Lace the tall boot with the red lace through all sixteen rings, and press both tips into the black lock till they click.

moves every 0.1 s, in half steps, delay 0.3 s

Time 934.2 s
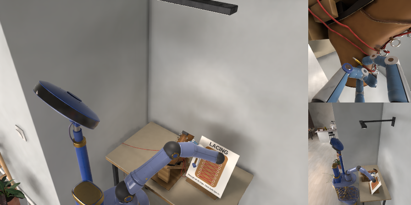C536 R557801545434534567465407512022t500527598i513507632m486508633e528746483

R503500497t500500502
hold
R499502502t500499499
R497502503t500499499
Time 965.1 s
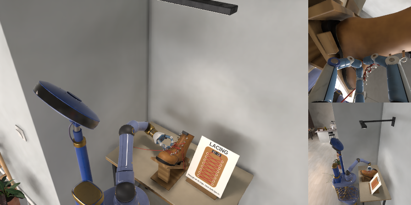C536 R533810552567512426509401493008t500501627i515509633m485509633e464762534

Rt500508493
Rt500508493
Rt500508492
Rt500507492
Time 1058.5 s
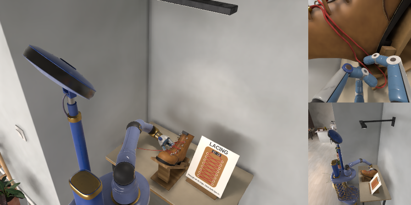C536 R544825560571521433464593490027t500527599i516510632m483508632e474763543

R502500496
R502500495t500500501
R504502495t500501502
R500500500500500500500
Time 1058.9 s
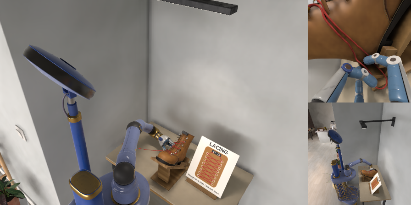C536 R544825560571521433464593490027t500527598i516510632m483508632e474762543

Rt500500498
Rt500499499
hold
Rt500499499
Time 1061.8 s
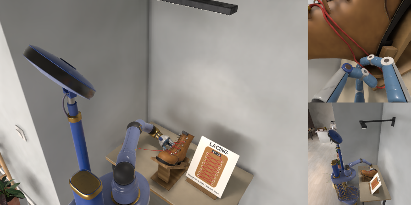C536 R545825560571521433464593490015t500527597i508504634m490505635e474763543

Ri495498498
Rt500500499
Rt500499499
Ri498499499m503500499
Rt500499499m503499499
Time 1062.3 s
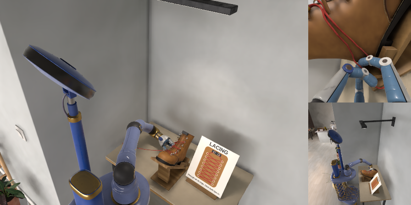C536 R544825560571520433463592489011t500527598i505502633m491503636e474763543

Rt500500499m503499500
Rt500500501
Rm503499500
Rt500501502
Rt500501502m503499500
Rt500501501
R500498500t500499499
R494494504t500499499m503499499
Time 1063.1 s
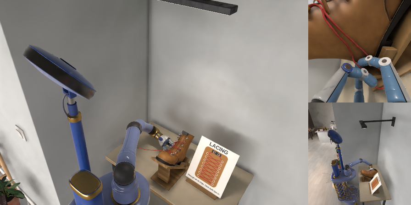C536 R544825560571520433463592489011t500528600i505502633m492501637e474763543

R489492510t500499499
R485492513t500500499m503499499
R485492513
R485490513
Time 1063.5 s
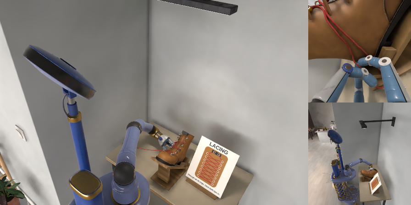C536 R543824561571520433463592489010t500527599i505502634m492501638e474763543

R489492510t500500501
R493496506
Rt500501502
hold
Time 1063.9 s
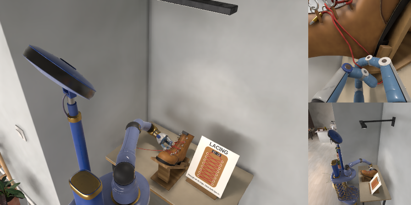C536 R540822564571520433463592489011t500527598i505502634m492501638e473763543

Rt500500499
R500496500503500499500t500499499
R488484503515502500500
R473468507528504502500t500499499
R460452511541506501500t500500499
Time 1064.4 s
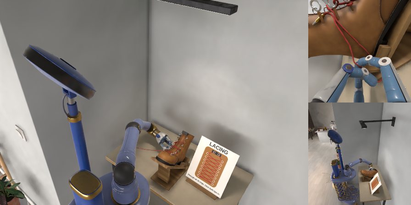C536 R540822564571520433463592489011t500528599i505502634m492501638e473763543

R456442511549508502500
R460434506550506511500t500501501
R471428502545504522500
R483422494541502531500t500501502
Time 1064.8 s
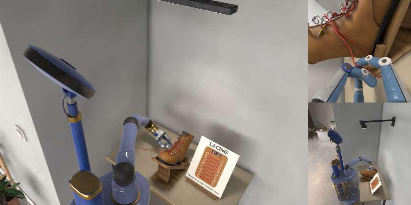C536 R534815566569536438463592512010t500527598i505502634m492501638e468743541

R492416490540498538500t500500501
R497416488537496541500t500499499
R499416488537496541500t500499499
R500416489534498537500t500499499
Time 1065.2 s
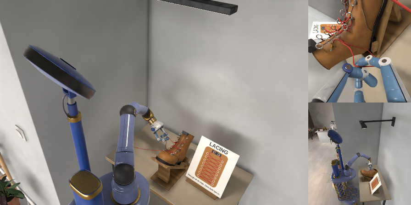C536 R528801566559565453449576541011t500528599i505502634m492500638e469714527

R501414487529498533500t500500499
R507412485523498526500
R509412484519500522500
R512412483518500519500t500500501
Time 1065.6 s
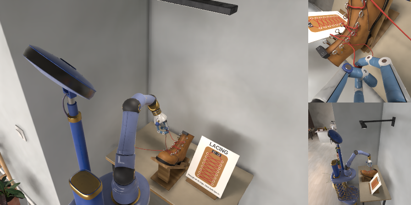C536 R527783564540589476431546555010t500527598i505502634m492500638e476695507

R512412483517500516500
R512412483517500516500t500501502
R512412483516500518500
R511414481516500518500t500500499
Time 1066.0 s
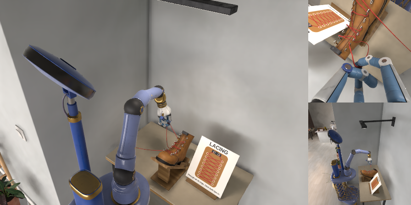C536 R528764561526596490424526560011t500527598i505502634m492500638e478687494

R510416483517500516500t500499499
R508430486514500513500
R507450490508500510500t500499499
R504474495504500506500
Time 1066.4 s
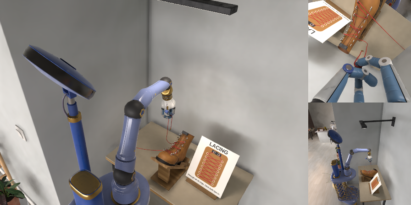C536 R530743557512599505422507562011t500527598i505502634m492500638e480684485

Rt500501500
Rt500501501
Rt500501502
hold
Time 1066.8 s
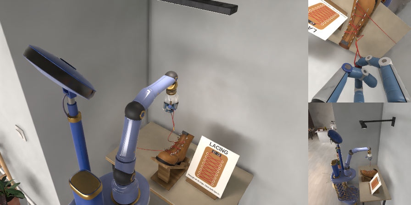C536 R531736556508599509422501562010t500526597i505502634m493500638e481684484

hold
Rt500499499
hold
hold
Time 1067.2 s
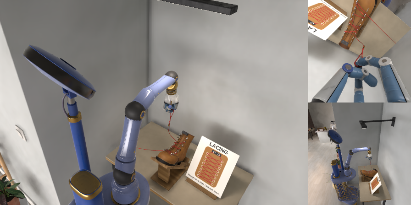C536 R531736556508599509422501562011t500528600i505502634m493500638e481684484

Rt500500499
hold
hold
Rt500500501
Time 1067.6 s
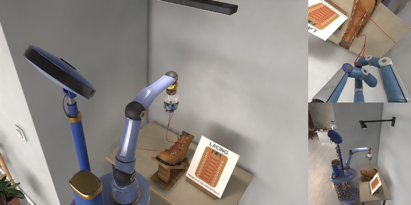C536 R531737556508599509422501562010t500527598i505502634m493500638e481684484

hold
Rt500501502
hold
Rt500500499
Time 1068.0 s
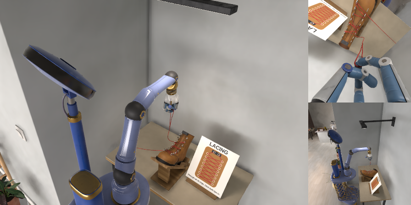C536 R531737556508599509422501562010t500527598i505502634m493500638e481684484

Rt500499499
hold
Rt500499499
hold
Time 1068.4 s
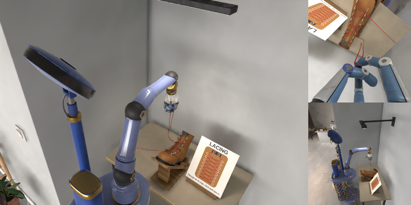C536 R531737556508599509422501562011t500527599i505502634m493500638e481684484

Rt500501500
Rt500501501
hold
Rt500501502
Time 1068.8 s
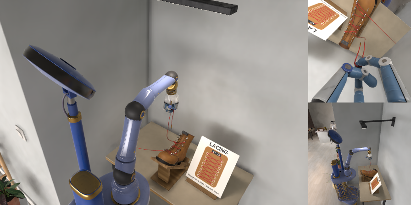C536 R531737556508599509422501562010t500526598i505502634m493500638e481684484

Rt500500501
Rt500499499
Rt500499499
Rt500499499
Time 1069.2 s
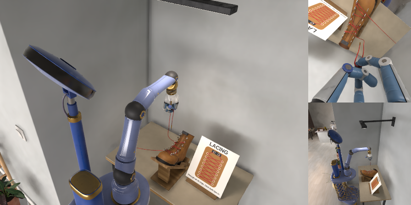C536 R531737556508599509422501562011t500528600i505502634m493500638e481684484

Rt500500499
hold
hold
Rt500500501
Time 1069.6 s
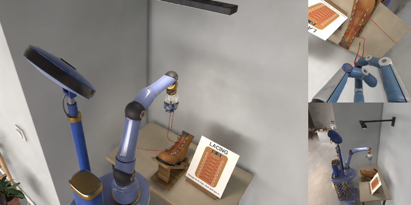C536 R531737556508599509422501562010t500527598i505502634m493500638e481684484

hold
Rt500501502
hold
Rt500500499
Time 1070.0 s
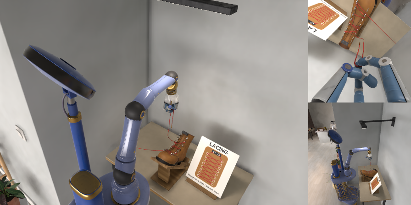C536 R531737556508599509422501562010t500527598i505502634m493500638e481684484

Rt500499499
hold
Rt500499499
hold
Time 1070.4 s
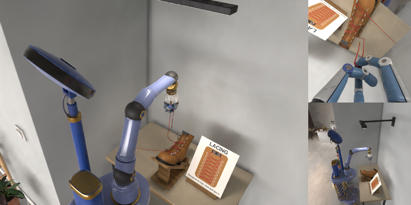C536 R531737556508599509422501562011t500528599i505502634m493500638e481684484

Rt500501500
Rt500501501
hold
Rt500501502
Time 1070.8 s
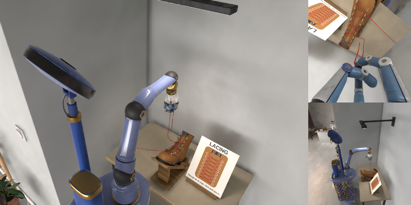C536 R531737556508599509422501562010t500526597i505502634m493500638e481684484

Rt500500501
Rt500499499
Rt500499499
Rt500499499
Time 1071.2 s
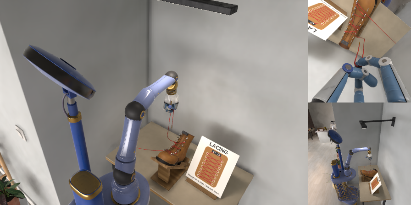C536 R531737556508599509422501562011t500528599i505502634m493500638e481684484

Rt500500499
hold
hold
Rt500500501
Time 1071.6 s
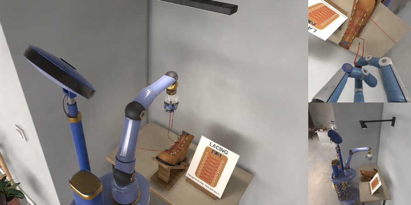C536 R531737556508599509422501562010t500527598i505502634m493500638e481684484

hold
Rt500501502
hold
Rt500500499
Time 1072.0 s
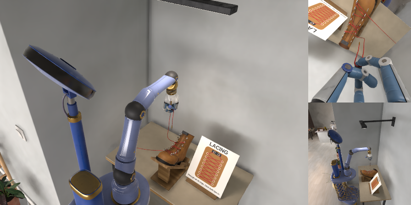C536 R531737556508599509422501562010t500527598i505502634m493500638e481684484

Rt500499499
hold
Rt500499499
hold
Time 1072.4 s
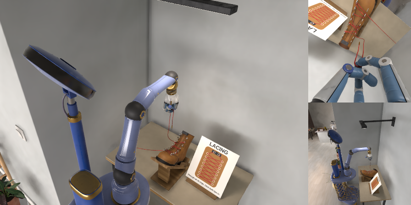C536 R531737556508599509422501562011t500527598i505502634m493500638e481684484

Rt500501500
Rt500501501
Rt500501502
hold
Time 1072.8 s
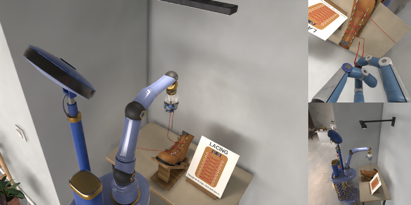C536 R531737556508599509422501562010t500526597i505502634m493500638e481684484

hold
Rt500499499
hold
hold
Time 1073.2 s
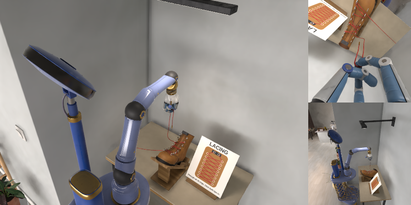C536 R531737556508599509422501562011t500528600i505502634m493500638e481684484

Rt500500499
hold
hold
R504518486t500500501
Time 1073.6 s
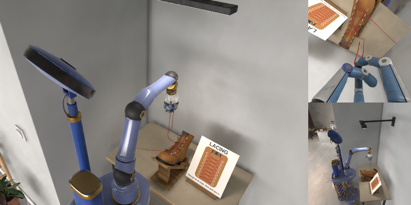C536 R531737556508599509422501562010t500527598i505502634m493500638e481684484

R510538474499500502500t500501502
R514550460498500504500
R518556455497500503500
R524552452497500503500t500499499
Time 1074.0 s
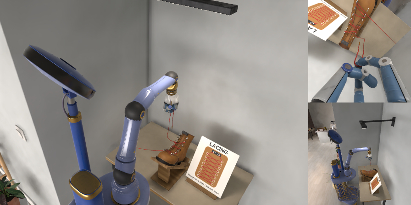C536 R531739554508599509422501562010t500527598i505502634m493500638e480683482

R531540450
R539524452497500501500
R543514453t500500499
R546512455
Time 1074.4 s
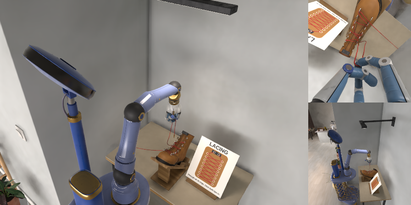C536 R537751543505600507421500562010t500527599i505502634m493500638e480682478

R546512457
R531524470t500500501
R514538484
R504546495t500501502
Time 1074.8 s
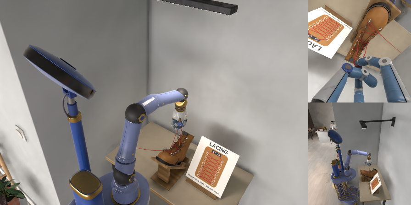C536 R545754535505600506421500562010t500527598i505502634m493500638e483682477

R500546500
R500548500t500500499
R498548499t500499499
R498548499
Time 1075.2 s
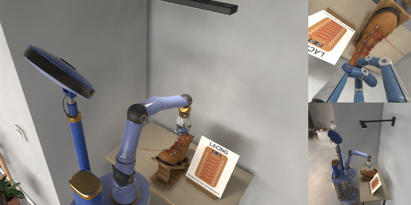C536 R548762532505600506421500562011t500527599i505502634m493500638e484683478

R500546500t500499499e502504514
R500546500
R497546501t500501500
R490540507t500501501
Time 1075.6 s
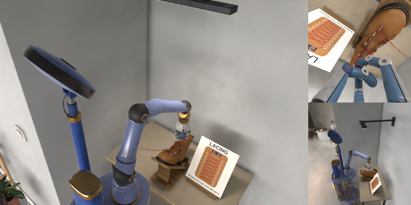C536 R548774532505600506422500562010t500527598i505502634m492500638e486684481

R480532515
R470520524t500501502
R464512526t500500501
R464512527t500499499
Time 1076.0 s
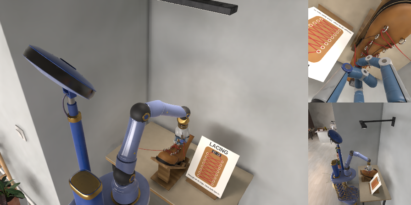C536 R546783534505600506421500562011t500527599i505502634m492500638e487685484

R464516527t500499499
R466522526t500499499
R472526523t500500499
R476532520
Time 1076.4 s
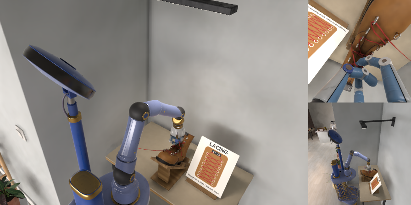C536 R540785539505600506422501562011t500527599i505502634m492500638e485685486

R480536515
R484534510t500500501
R490528507
R495518502t500501502
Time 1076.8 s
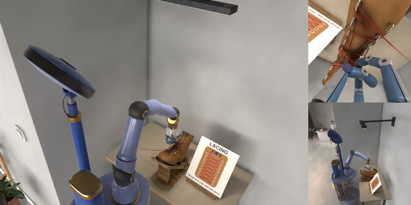C536 R533793544505600506422501562010t500527598i505502634m493500638e485687489

hold
Rt500500499
Rt500499499
hold
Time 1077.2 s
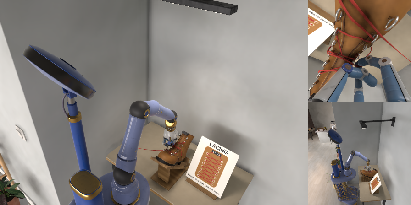C536 R532797545505600506421500562011t500528600i505502634m493500638e485688491

Rt500499499
hold
hold
Rt500501501
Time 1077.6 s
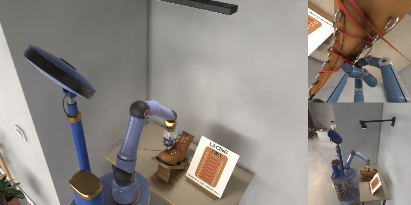C536 R532797545505600506421500562010t500527598i505502634m493500638e485688491

hold
Rt500501502
hold
Rt500499499
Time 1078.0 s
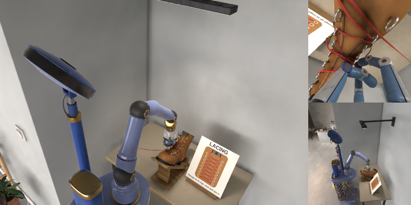C536 R532797545505600506421500562010t500527598i505502634m493500638e485687491

Rt500499499
Rt500499499
Rt500500499
hold
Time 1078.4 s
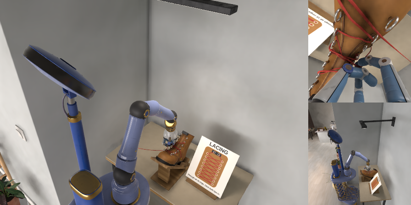C536 R532797545505600506421500562011t500527599i505502634m493500638e485687491

hold
Rt500500501
Rt500501502
Rt500501502
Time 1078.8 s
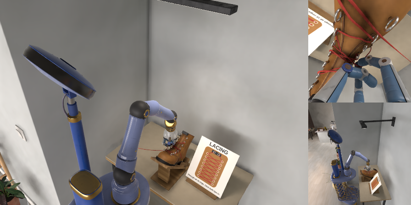C536 R532797545505600506421500562010t500527597i505502634m493500638e485687491

Rt500501503
Rt500500502
Rt500499499
Rt500499499
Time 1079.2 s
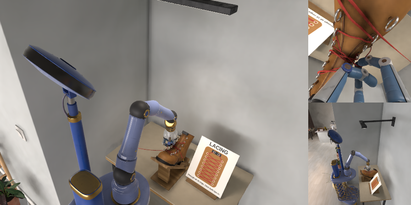C536 R532797545505600506421500562011t500528600i505502634m493500638e485687491

Rt500499499
Rt500500498
hold
Rt500500499
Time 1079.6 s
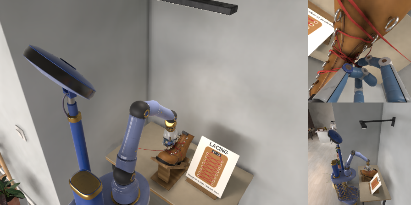C536 R532797545505600506421500562010t500527600i505502634m493500638e485687491

hold
Rt500500502
Rt500501502
hold
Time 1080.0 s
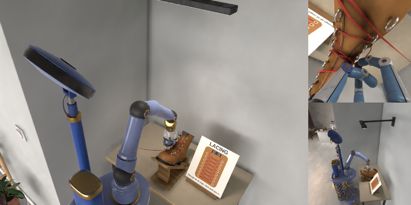C536 R532797545505600506421500562011t500527598i505502634m493500638e485687491

Rt500500498
Rt500499499
Rt500499499
Rt500499499
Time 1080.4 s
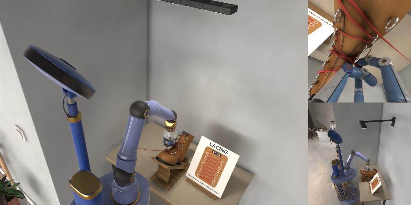C536 R532797545505600506421500562011t500528600i505502634m493500638e485687491

Rt500500499
hold
Rt500501501
hold
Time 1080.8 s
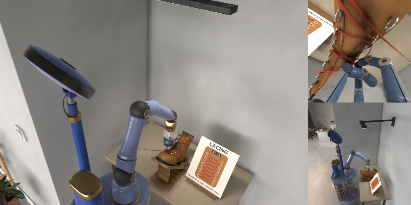C536 R532797545505600506421500562010t500527598i505502634m493500638e485687491

Rt500501502
hold
Rt500499499
Rt500499500
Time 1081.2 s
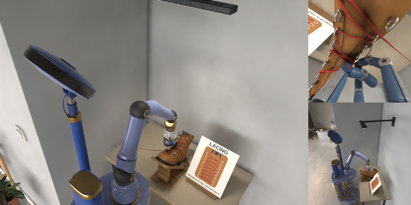C536 R532797545505600506421500562011t500528599i505502634m493500638e485687491

Rt500499499
Rt500500499
hold
hold
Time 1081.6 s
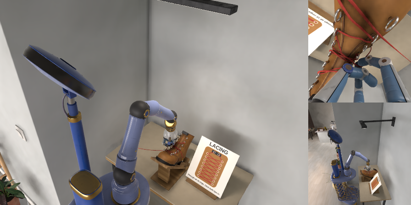C536 R532797545505600506421500562010t500527599i505502634m493500638e485687491

Rt500500501
Rt500500502
hold
R496504505
